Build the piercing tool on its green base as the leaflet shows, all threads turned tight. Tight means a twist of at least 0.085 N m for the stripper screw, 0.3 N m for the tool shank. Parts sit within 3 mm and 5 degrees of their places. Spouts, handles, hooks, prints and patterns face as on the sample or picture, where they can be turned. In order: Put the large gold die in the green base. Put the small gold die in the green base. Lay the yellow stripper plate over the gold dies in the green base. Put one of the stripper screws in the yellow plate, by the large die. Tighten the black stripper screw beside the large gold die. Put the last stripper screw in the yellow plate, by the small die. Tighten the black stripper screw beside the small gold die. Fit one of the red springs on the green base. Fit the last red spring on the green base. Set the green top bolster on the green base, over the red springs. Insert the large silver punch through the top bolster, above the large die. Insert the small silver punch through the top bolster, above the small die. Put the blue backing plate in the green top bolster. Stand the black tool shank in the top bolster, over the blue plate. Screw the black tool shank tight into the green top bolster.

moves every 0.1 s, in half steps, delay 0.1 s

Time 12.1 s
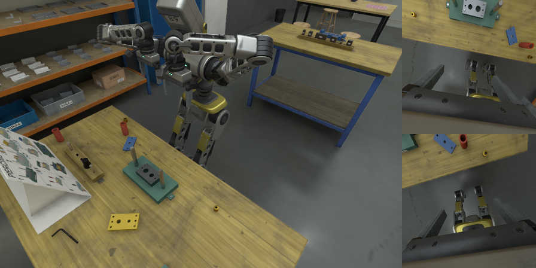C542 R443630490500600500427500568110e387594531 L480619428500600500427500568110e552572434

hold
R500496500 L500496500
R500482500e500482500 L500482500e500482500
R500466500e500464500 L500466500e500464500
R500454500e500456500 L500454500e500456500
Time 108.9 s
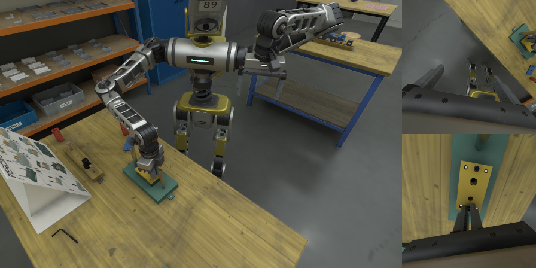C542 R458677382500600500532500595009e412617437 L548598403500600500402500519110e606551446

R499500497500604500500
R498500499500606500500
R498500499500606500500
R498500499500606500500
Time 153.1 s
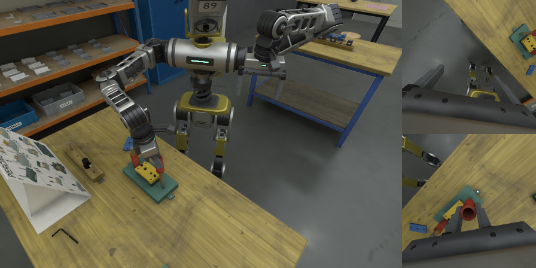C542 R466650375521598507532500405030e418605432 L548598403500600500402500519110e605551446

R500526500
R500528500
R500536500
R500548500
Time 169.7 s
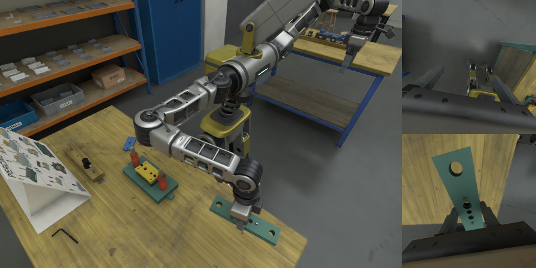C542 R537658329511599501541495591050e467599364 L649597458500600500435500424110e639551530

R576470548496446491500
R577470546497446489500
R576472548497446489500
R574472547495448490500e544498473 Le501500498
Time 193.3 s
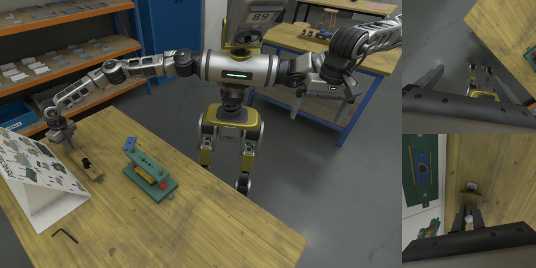C542 R355684425500600500541500591015e412608465 L584598372500600500402500519110e641551416

R500480500499612502500
R500478500499612502500
R500478500499610502500
R500476500499610502500
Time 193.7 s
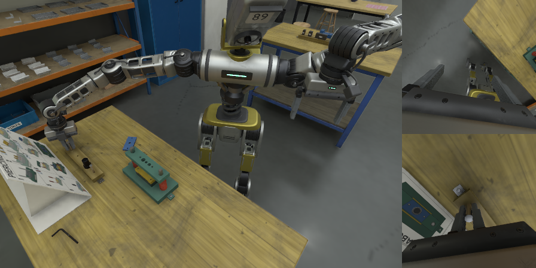C542 R355684425500600501594500533015e412608465 L584598372500600500402500519110e641551416

R500476500497612501500
R500476500497604501500
R500476500499566502500
hold
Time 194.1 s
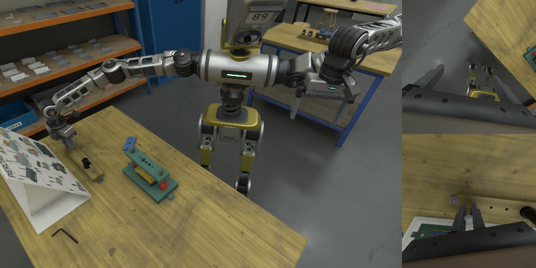C542 R355683425500600500590500456015e412608466 L584598372500600500402500519110e641551416

hold
hold
R502476501500546500500
R502476501498588499500
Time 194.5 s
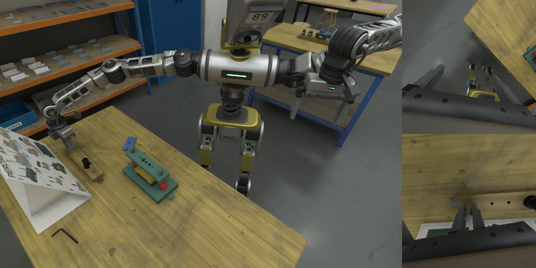C542 R354683425500600500585500447015e412608466 L584598372500600500402500519110e641551416

R502476501498604499500
R502476501500608500500
R502476501502610501500
R502476501499610502500
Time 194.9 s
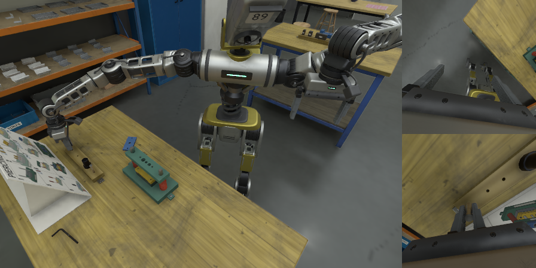C542 R354683425501600500530500405016e412608465 L583598372500600500402500519110e641551416

R502478501499608502500
R502460501500608500500e497480505
R503460499500608500500
R503462499497608501500
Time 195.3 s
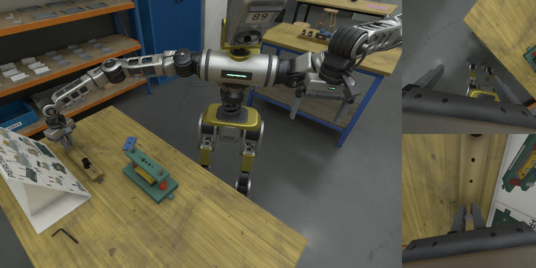C542 R354682426500600501453501412016e412607466 L583598372500600500402500519110e641551416

R504464500499608502500
R504466498499608502500
R502468497497608501500
R502470497497608501500
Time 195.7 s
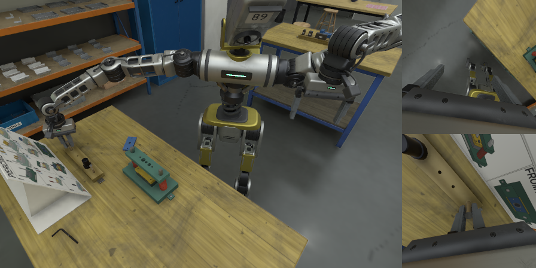C542 R354681426500600501404500473015e411606466 L583597372500600500402500519110e641551416

R503470499499608502500
R503472499499600502500
R503472499497564501500
hold
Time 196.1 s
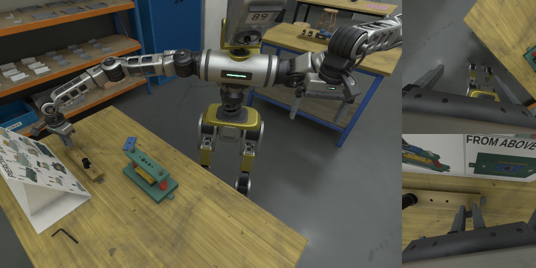C542 R354680426500600501412500547016e411606467 L583598372500600500402500519110e641551416

R501476498499506502500
hold
hold
R510476492
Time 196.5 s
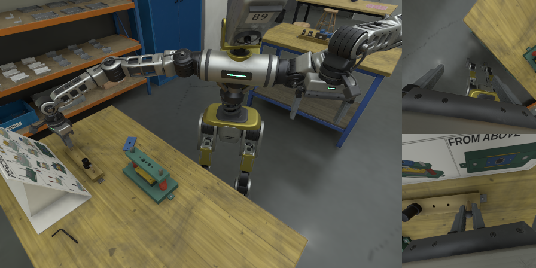C542 R355680426501600500418500557015e411606466 L583598372500600500402500519110e641551416

R515478486
R519484484
R519490484
R516492484
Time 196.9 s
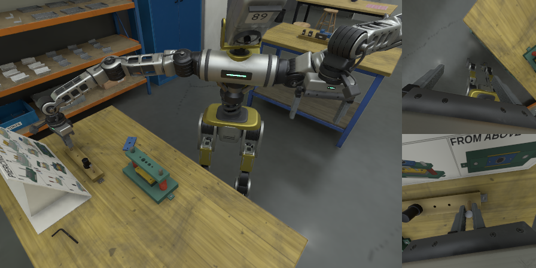C542 R355679425499600501418499558015e411605468 L583598372500600500402500519110e641551416

hold
hold
hold
hold
R508488491498478496500
